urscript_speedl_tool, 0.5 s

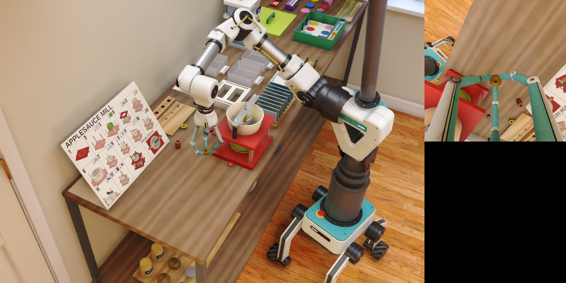R -19 1212 1228, 0 100 -1, -90 1 44, 22, tips 0 -17 199, 15 9 199, -16 9 200. Base. Camera 2119, 0 69 73, 100 0 0

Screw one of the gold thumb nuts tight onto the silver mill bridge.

speedl(in_tool([-0.051, -0.098, -0.173, 0.01, -0.02, -1.13]), a=5)
rq_move(244)
set_thumb([0.000, 0.000, 0.000])
set_index([0.000, 0.000, 0.000])
set_middle([0.000, 0.000, 0.000])
set_base([0.000, 0.000, 0.000])
